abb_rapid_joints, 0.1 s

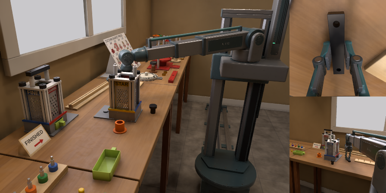R joints 58 84 135 135 0 -84 -6, 431 -618 16, 0 0 -100, -79 -62 0, 21. Torso joints 690. Base. Camera 1564 -239 508, -90 -22 -37, -24 97 2
MoveAbsJ [58.4,84.0,134.5,134.5,0.3,-84.0,-6.4], vmax, fine, tool0;
g_MoveTo 20.9;
Set_torso [689.8];
Set_base [0.0,0.0,0.0];

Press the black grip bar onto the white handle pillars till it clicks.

g_MoveTo 11.6;
